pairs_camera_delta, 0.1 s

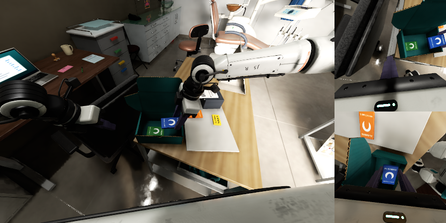R 43 44 506, -21 62 76, 7 78 -62, 53. L -229 64 460, 21 33 92, 98 -9 -19, 0. Base. Head -7 50. Camera 1332, 0 -65 -76

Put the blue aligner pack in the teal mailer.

R: position x=-54 y=+10 z=+22 rotation rx=+0.5 ry=+2.1 rz=+4.1 grip=-5 | L: position x=+0 y=+0 z=+0 rotation rx=-0.1 ry=+0.0 rz=+0.0 | base forward=+0 left=+0 turn_left=+0.0
